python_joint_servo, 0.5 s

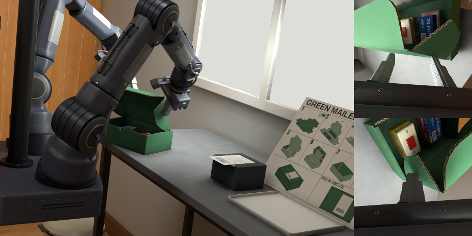R joints -26 34 0 94 18 41 8, 476 77 140, 10 58 -81, -11 81 57, 0. L joints -9 15 -36 98 29 73 -28, 433 265 161, 12 -60 -79, -10 79 -61, 61. Torso joints 424. Base. Camera -486 -1507 524, 52 82 -21, 85 -51 13
right.servo_j([-0.450, 0.597, -0.004, 1.641, 0.313, 0.714, 0.136])
right.gripper.move(0.000)
left.servo_j([-0.163, 0.269, -0.632, 1.702, 0.498, 1.283, -0.492])
left.gripper.move(0.061)
torso.move(0.424)
base.move(0.000, 0.000, 0.000)

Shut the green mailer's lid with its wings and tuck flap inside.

right.servo_j([-0.415, 0.580, 0.021, 1.756, 0.340, 0.602, 0.084])
left.servo_j([-0.126, 0.241, -0.641, 1.832, 0.501, 1.207, -0.586])
left.gripper.move(0.060)
